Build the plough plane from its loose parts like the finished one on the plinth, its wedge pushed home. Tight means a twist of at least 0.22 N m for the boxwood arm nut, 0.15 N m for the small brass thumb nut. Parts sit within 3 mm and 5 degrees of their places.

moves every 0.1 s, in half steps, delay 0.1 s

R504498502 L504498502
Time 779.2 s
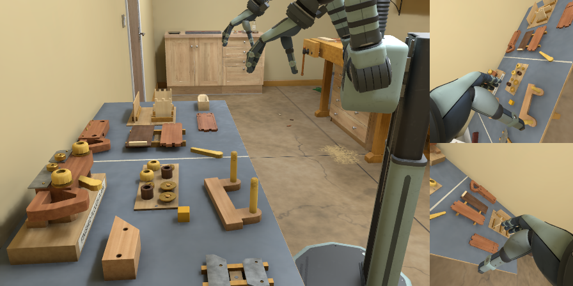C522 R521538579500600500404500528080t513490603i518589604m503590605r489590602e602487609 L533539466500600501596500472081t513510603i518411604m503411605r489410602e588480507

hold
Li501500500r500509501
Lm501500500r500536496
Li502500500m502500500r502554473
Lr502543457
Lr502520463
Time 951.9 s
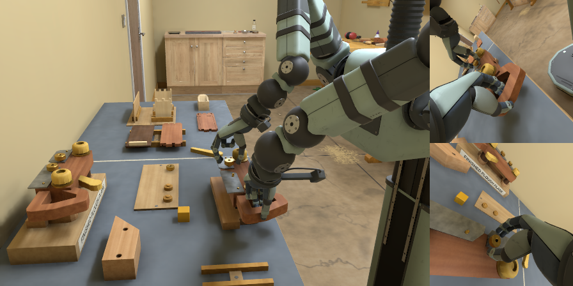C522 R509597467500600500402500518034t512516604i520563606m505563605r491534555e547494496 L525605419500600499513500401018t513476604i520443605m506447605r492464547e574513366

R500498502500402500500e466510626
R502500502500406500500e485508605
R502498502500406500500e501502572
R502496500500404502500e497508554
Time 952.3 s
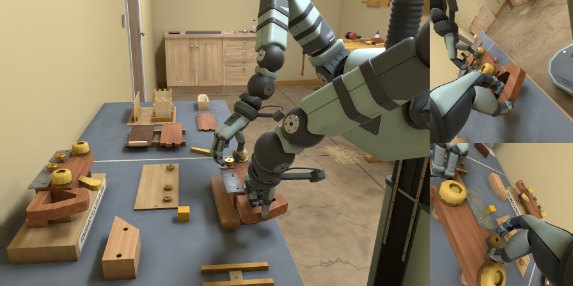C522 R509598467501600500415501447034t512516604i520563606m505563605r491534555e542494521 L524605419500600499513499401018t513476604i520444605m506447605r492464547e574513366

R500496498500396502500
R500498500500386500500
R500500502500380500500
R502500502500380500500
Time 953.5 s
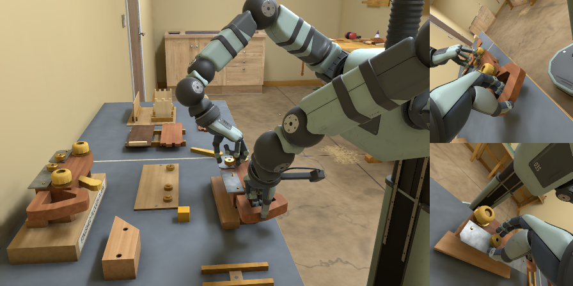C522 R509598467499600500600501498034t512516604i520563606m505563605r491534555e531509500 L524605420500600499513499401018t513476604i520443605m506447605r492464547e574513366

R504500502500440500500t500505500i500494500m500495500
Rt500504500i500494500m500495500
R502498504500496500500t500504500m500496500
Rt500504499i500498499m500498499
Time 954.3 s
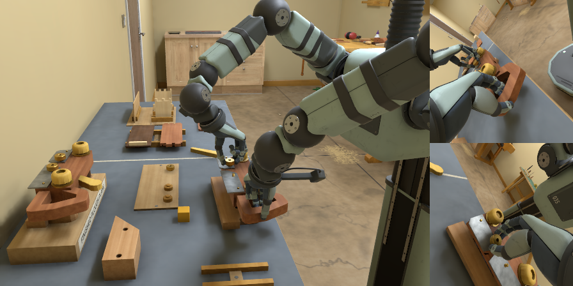C522 R509598466500600500594500534018t513524604i520554605m506555605r491534554e534511490 L525605419500600500513500401018t513476604i520443605m506447605r492464547e574513366

R504498502498620500500t502516495i498492498r500500498
R504496500500618500500r500500498
R502496500500618500500r500500498e505480605 Li500510498
R502496500498620500500
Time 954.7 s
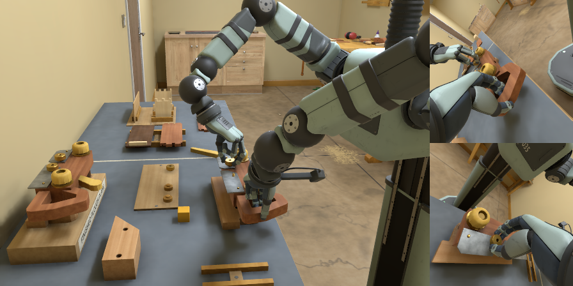C522 R509598467500600500587501451017t512524604i520554605m505554605r491534551e530507513 L525605419500600499514499401018t512476604i520444605m506447605r492464547e574513366

R502496500498620500500m500493497r500501498
R502496500500618500500
R500496500500618502500
R500496500500620502500r500501498
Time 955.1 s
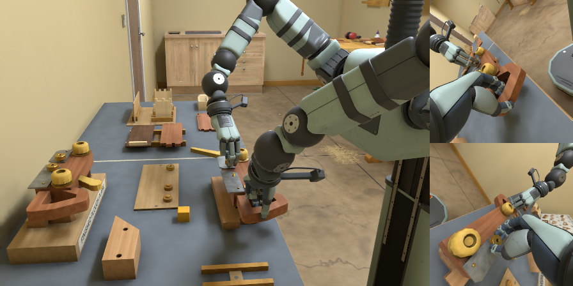C522 R509598467501600501516500401017t512524604i520554605m505554605r491535549e535501531 L525605419500600499514499401018t513476604i521444606m506447605r492464547e574513366

R500496500500620502500e530466472 Lt500479492i499509498m499510496
R500498500500612502500e514478461
R500498500498598502500e499494456
R498496502498590500500e498496432
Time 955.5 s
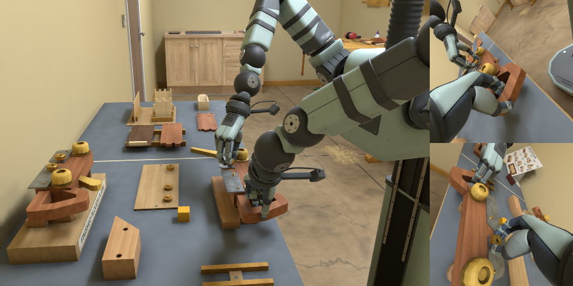C522 R510598467500600501435501424017t512524604i520554605m505554605r491536547e541495528 L525605420500600499514500401018t513476604i521443606m505447606r492464547e574513366

R498496502500590500500e514488397 Lm499510496
R500498500500590502500e521492383
R500498500500596502500
R500498502500608500500 Li499510497
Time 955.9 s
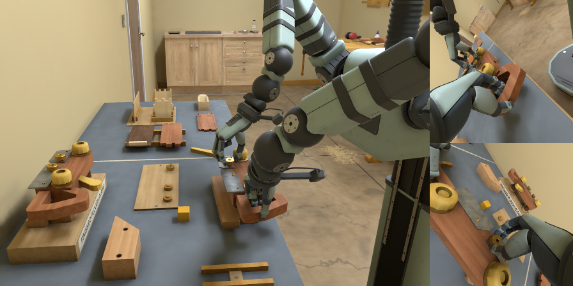C522 R509598467500600500402500480017t512524604i520554605m505554605r491536547e544493509 L524605420500600500513500401018t513476604i521443606m505447606r492464547e574513366

R500496504500612500500t502510497i499495498m500496498
R500498504500600502500t500502500i500499500m500499500
R500498504500576502500t500499500i500501500m500501500 Lt500478492i499511497m500511495
R502498504500540500500
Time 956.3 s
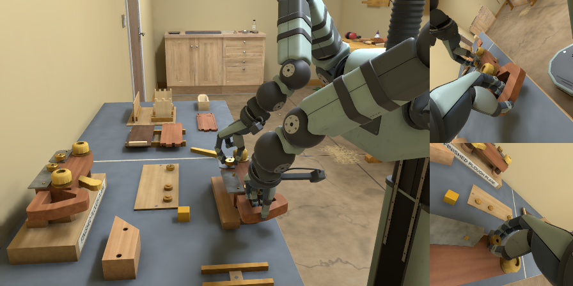C522 R509598466500600500416500554019t511523604i520554605m505555605r491536547e548497488 L525605419500600500513500401018t513476604i521443606m505447606r492464547e574513366

R502498504t501500500i500502500m500501500
Rt501500500m500501500
Rt501497500i500504500m500504500
Rt501493500i500507500m500507500r500499503
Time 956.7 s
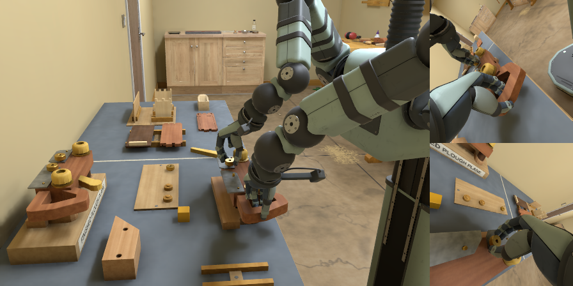C522 R509597467500600500427500568022t511521605i520556605m505556605r491536547e548499486 L525605419500600500514500401018t513476604i521443606m506447605r492464547e574513366

Rr500499504
Rt501497500r500499505
Rr500499505
Rt500501500r500499504
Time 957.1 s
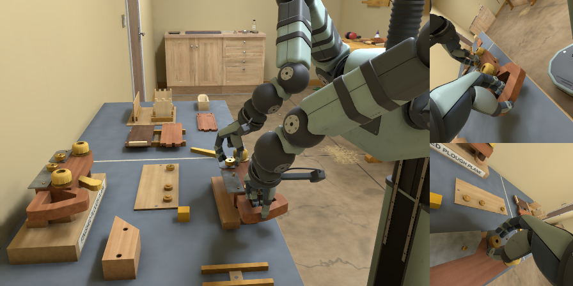C522 R509597467500600500426500568035t512515605i520562605m505562605r491534551e548499486 L525605419500600500514500401018t513476604i521443606m506447605r492464547e574513366

hold
R502500502498482500500
R502500504498436500500r500500501e496480540
R504498504500398500500
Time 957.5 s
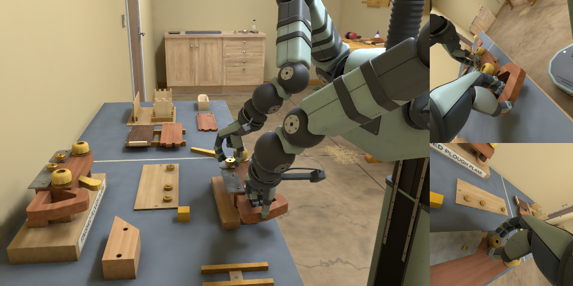C522 R509597467500600500425500566034t513516605i520563605m505563605r491534555e548498487 L525605419500600500514500401018t513476604i521443606m506447605r492464547e574513366

R506496504500386500500
R506498502498388500500e467488616
R504498502498398502500
R502498502500408502500
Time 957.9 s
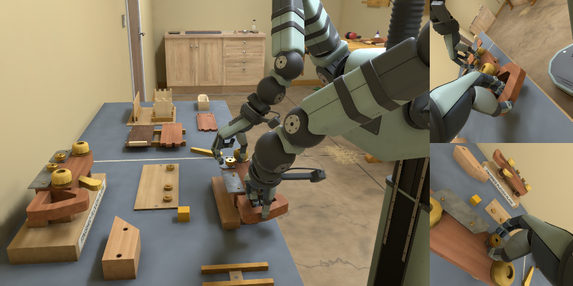C522 R510597467501600500401501490034t513516605i520563605m505563605r491534556e545493505 L525605419500600500514500401018t513476604i521443606m506447605r492464547e574513366

R502500502502410500500e477522615
R502500502500410500500e497512580
R500496500500406502500e505504542
R502496498500396502500e490516529
